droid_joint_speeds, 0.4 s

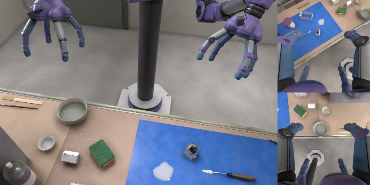R joints 20 88 110 -138 119 -40, 510 -561 312, 27 -12 -95, -92 -31 -22, 179, tips 0 -99 179, 99 0 179, 0 99 179, -99 0 179. L joints 58 -14 75 71 -139 148, 756 13 296, 30 -47 -83, -32 -87 38, 179, tips 0 100 179, 99 0 179, 0 -99 179, -99 0 179. Camera 1225 -462 825, -62 20 -76, 29 96 2

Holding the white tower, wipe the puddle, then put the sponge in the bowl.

[-0.09, -0.06, -0.35, 0.82, -0.73, 0.83, 0.15, 0.000, 0.005, 0.004, -0.025, 0.000, 0.004, 0.000, -0.025, 0.004, 0.027, 0.000, 0.004, -0.08, -0.02, -0.03, -0.27, 0.42, -0.73, 0.21, 0.000, -0.019, 0.001, -0.037, 0.000, 0.001, 0.000, 0.037, 0.001, 0.037, 0.000, 0.001]
